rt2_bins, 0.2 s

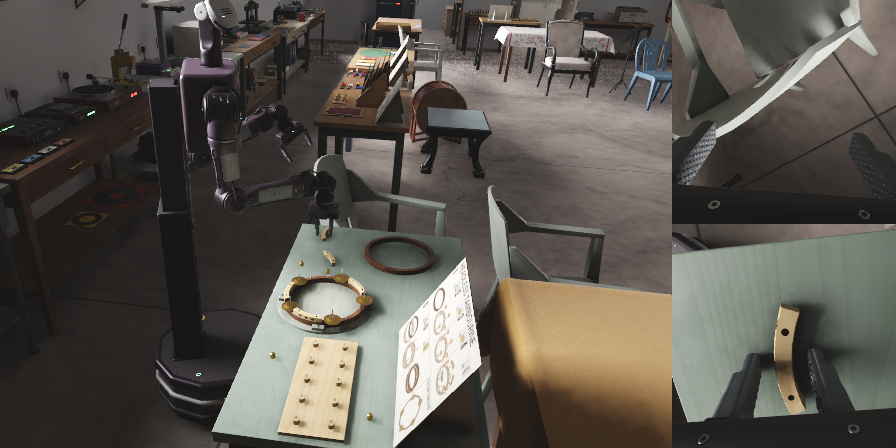R 427 -106 15, 0 0 -100, 94 -35 0, 38. L 399 320 194, 46 13 -88, -78 -41 -47, 110. Base. Camera 62 -1893 973, 20 87 -45, 98 -21 3

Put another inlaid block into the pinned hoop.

0 129 128 128 128 128 128 254 128 128 128 128 128 128 0 128 128 128
